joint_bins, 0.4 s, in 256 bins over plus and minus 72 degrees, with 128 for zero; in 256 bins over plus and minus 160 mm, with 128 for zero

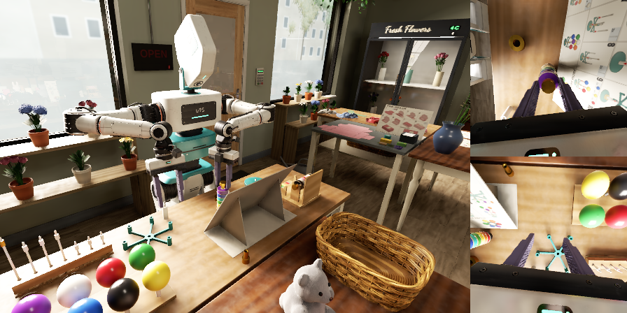R joints 112 70 -111 116 -90 82 -128, 433 -331 218, 15 -1 -99, -10 -99 0, 68. L joints 92 5 -94 92 91 -86 -166, 396 -52 176, 1 0 -100, 96 28 1, 44. Torso joints 401. Base. Camera 1174 -702 733, -68 63 -38, 67 74 3

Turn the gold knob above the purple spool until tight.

128 128 128 128 128 128 128 135 128 128 128 128 128 128 172 88 128 128 128 128
